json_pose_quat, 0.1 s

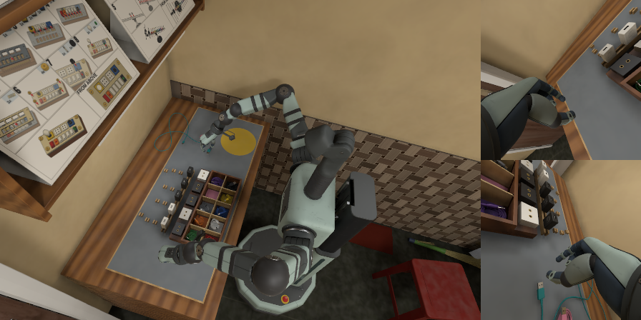R 529 -282 88, 1 1 -100, 76 64 1, 13, tips 13 22 105, 12 57 106, 5 36 62, -8 34 55. L 501 291 160, 0 -1 -100, -100 0 0, 14, tips 13 -21 104, 13 -58 105, 5 -37 62, -8 -34 55. Base. Camera 292 559 1224, 4 -59 -81, -97 -21 10
{"right": {"position": [0.529, -0.282, 0.088], "rotation": [0.001, 0.422, 0.907, 0.004], "gripper": 0.013, "thumb": [0.013, 0.022, 0.105], "index": [0.012, 0.057, 0.106], "middle": [0.005, 0.036, 0.062], "ring": [-0.008, 0.034, 0.055]}, "left": {"position": [0.501, 0.291, 0.160], "rotation": [0.002, 0.708, -0.706, 0.002], "gripper": 0.014, "thumb": [0.013, -0.021, 0.104], "index": [0.013, -0.058, 0.105], "middle": [0.005, -0.037, 0.062], "ring": [-0.008, -0.034, 0.055]}, "base": [0.000, 0.000, 0.000]}

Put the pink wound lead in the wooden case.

{"right": {"position": [0.549, -0.344, 0.087], "rotation": [0.002, 0.423, 0.906, 0.002], "thumb": [0.013, 0.021, 0.105]}, "left": {"thumb": [0.013, -0.021, 0.105], "index": [0.012, -0.058, 0.105]}}
